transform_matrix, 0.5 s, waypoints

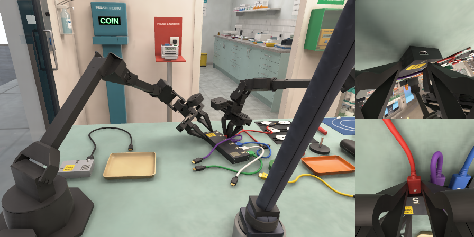R 452 -32 18, -7 27 -96, -93 -36 -4, 19. L 454 42 30, -29 -73 -62, 75 -58 33, 43. Camera -354 178 426, 92 -2 -38, -2 -100 1
right matrix: 0.359 -0.931 -0.067 0.452 -0.893 -0.364 0.265 -0.032 -0.271 -0.036 -0.962 0.018; gripper: 0.019
left matrix: 0.597 0.748 -0.291 0.454 0.367 -0.577 -0.730 0.042 -0.714 0.329 -0.619 0.030; gripper: 0.043

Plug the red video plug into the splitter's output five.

right matrix: 0.360 -0.931 -0.061 0.454 -0.895 -0.363 0.259 -0.034 -0.264 -0.039 -0.964 0.018; gripper: 0.034
left matrix: 0.598 0.746 -0.294 0.453 0.364 -0.579 -0.729 0.043 -0.714 0.329 -0.618 0.030; gripper: 0.041
